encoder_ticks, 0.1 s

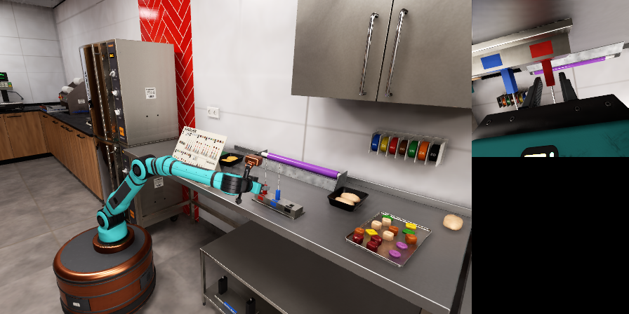R joints 66 39 52 70 75 -86, 662 -842 80, 93 15 -34, -16 99 -1, 34. Base. Camera -94 -1731 602, 53 79 -31, 83 -55 1
2796,2488,2641,2841,2906,1068,34,0,0,2048

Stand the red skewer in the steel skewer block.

2798,2487,2644,2842,2907,1065,34,0,0,2048
